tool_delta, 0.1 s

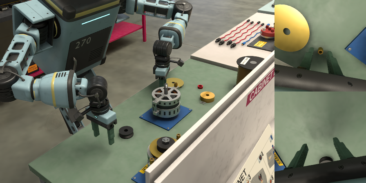R -159 721 889, 0 100 0, -77 0 64, 68. L 91 757 1297, 1 100 0, -30 0 -96, 35. Base. Camera 784, -2 51 86, 100 5 0

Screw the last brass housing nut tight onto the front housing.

R500500500 L500500508500500500500 B500500500
